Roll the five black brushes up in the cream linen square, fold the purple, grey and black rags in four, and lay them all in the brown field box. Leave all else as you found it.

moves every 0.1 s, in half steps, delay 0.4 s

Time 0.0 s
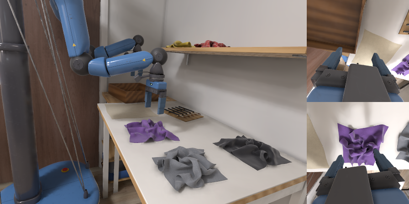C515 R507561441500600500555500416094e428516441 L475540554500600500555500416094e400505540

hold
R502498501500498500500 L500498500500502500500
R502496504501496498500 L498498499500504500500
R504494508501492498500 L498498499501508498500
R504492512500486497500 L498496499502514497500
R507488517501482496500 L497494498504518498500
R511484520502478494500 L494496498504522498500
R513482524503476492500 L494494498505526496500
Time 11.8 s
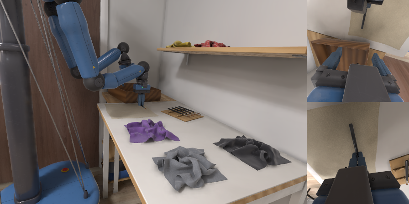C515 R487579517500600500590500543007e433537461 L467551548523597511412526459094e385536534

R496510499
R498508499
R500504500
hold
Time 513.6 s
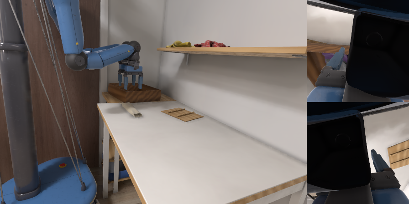C515 R476552509503600502589497546079e413514460 L463553534503600502411504455080e382507540

R502528491 L505528494499500502500
R501522496 L504522495
R501516496499502502500 L502514497
R501508498 L500508497
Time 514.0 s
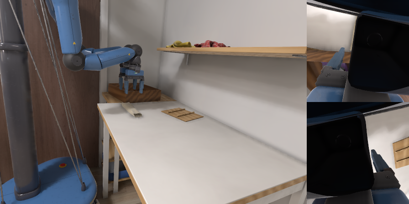C515 R477558503501600500590499545079e412514458 L465558528501600501410501456080e385505538

R500502500500500500500
hold
hold
R500508500 L499510502500502500506
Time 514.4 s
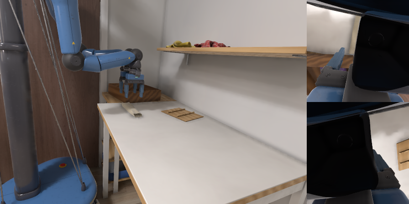C515 R478563501500600500590500544079e412514458 L465563527500600500410500456080e386505537

R500520500 L500522500
R498534499 L500534500
R500542500 L503540500
R500544500 L500544500
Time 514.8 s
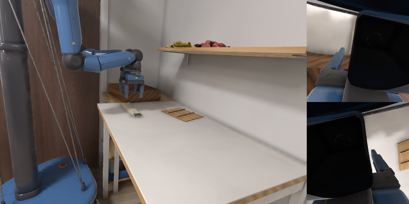C515 R478563502500600500590500544079e412514458 L465563527500600500410500456080e386505537

R500540500 L500542500
R498534499 L500534500
R500530500 L500528500
R500528500 L500528500
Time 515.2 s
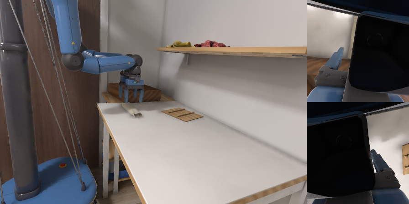C515 R478571501500600499590500544079e411514457 L466571527500600500410500457086e387504537

R500526500 L500526500
R500522500 L500522500
R500520500 L500520500
R500514500 L500514500
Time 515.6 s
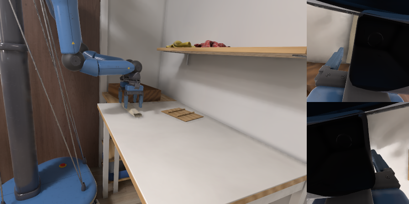C515 R478579501500600500590500544079e411514457 L466579527500600500410500457086e388504537

R498508499 L500508500
R500504500
hold
L500500500
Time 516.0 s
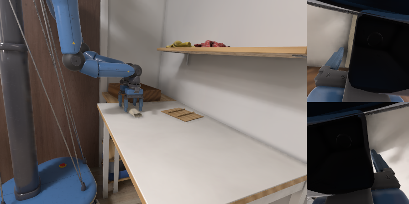C515 R478584501500600500590500544079e412514458 L466584527500600500410500457086e389503537

hold
R500498500502500501497 L500500500500500500497
hold
hold
hold
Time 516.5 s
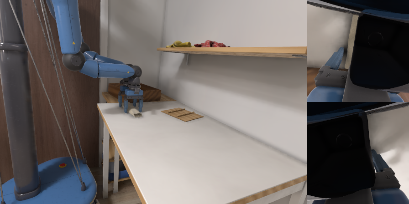C515 R478585501500600500590500544079e412514458 L466585527500600500410500457086e390503537

R500500500500500497497
L498500499500500500497
R498500499500500500497
L500500500500500500497
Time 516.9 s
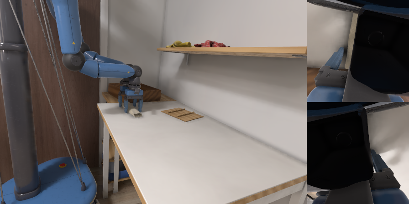C515 R478585501499600500590500544076e412514458 L466585527500600500410500457083e390503537

R500500500500500500497
L500498500500500500497
R500498500500500500497
L500500500500500500497
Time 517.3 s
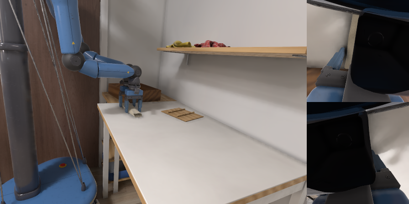C515 R478585501501600500590499544070e411514458 L466585527500600500410500457080e390503537

R500500500500500500497
L500500500500500500497
R500500500500500500497
L500498500500500500497
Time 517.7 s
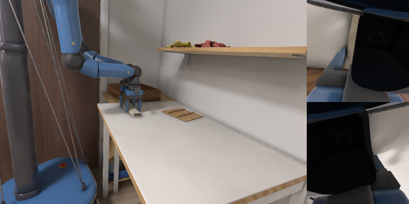C515 R478585501500600500590500544064e411514458 L466585527500600500410500457071e390503537

R500498500500500500497
L500500500500500500497
R500500500500500500497
L500500500500500500497
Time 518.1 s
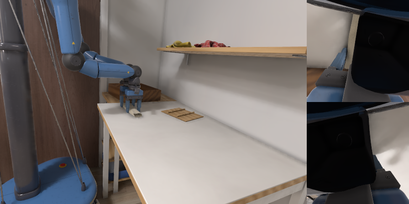C515 R478585501500600500590500544058e411514458 L466585527500600500410500457065e390502537

R500500500500500500497
L500498500500500500497
R498498499500500500497
L498500499500500500497
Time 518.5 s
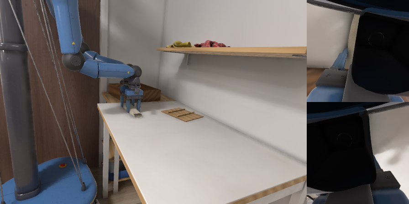C515 R478585501500600500590500544052e411514458 L466585527500600500410500457062e390502537

R500500500500500500497
L500500500500500500497
R500500500500500500497
L500498500500500500497
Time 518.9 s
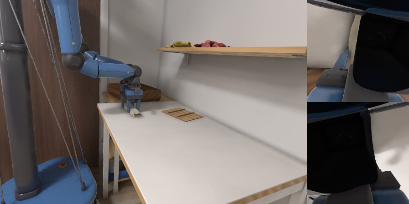C515 R478585501500600500590500544047e411514458 L466585527500600500410500457053e390502537

R499500502500500500497
L499500502500500500497
R500500500500500500497
L500500500500500500497
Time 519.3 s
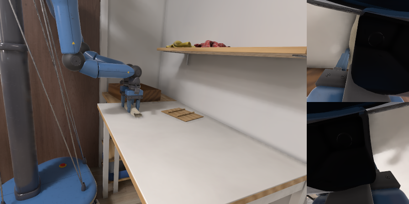C515 R478585501500600500590500544041e411514458 L466585527500600500410500457047e390502537

R500498500500500500497
L500498500500500500497
R498500499500500500497
L500500500500500500497
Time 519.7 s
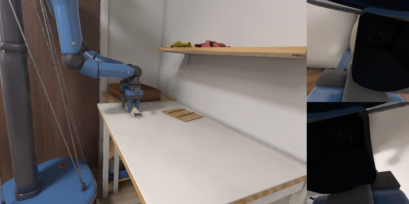C515 R478585501500600500590500544035e412514458 L466585527500600500410500457044e390503537

R500500500500500500497
L500500500500500500497
R500498500500500500497
L500498500500500500497
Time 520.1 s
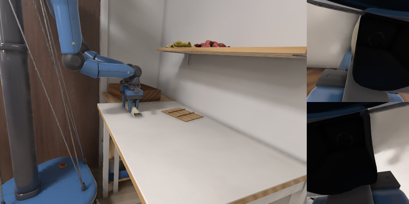C515 R478585501500600500590500544030e411514458 L466585527500600500410500457038e390503537

R500500500500500500497
L498500499500500500497
R500500500500500500497
L500500500500500500497
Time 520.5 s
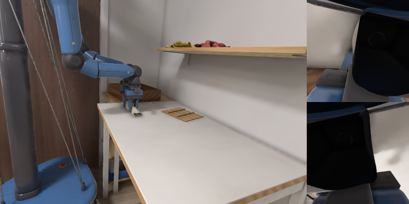C515 R478585501500600500590500544024e411514458 L466585527500600500410500457030e390502537

R500500500500500500497
L500500500500500500497
hold
L500500500500500500497
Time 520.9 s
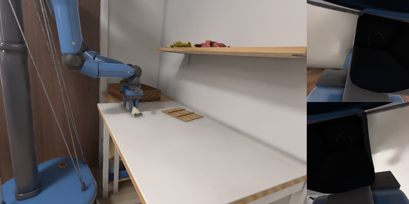C515 R478585501500600500590500544020e412514458 L466585527500600500410500457024e390502537

hold
L500500500500500500497
hold
hold
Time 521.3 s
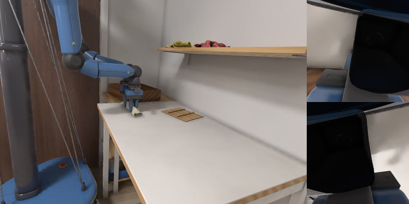C515 R478585501500600500590500544020e412514458 L466585527500600500410500457020e390502537

R498496499 L500496500
R498492499 L500492500
R500488500 L500488500500500500497
R501482498 L501482498
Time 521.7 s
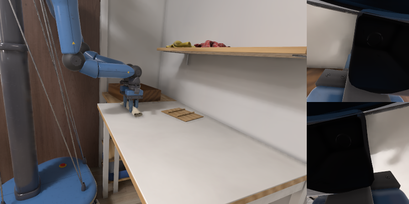C515 R478585501500600500590500544020e412514458 L466585527500600500410500457020e390502537

R500478497 L501478498
R500476497 L501476498
R500476497 L501476498
R501476498 L501476498
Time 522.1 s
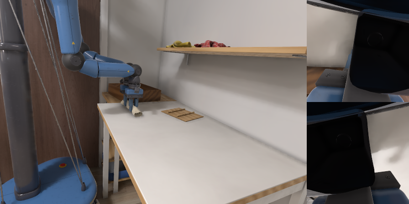C515 R478583501500600500590500544019e411514458 L466583527500600500410500457018e390503537

R501478498 L501478498
R501480498 L501480498
R501484498 L500484500
R500490500 L500490500
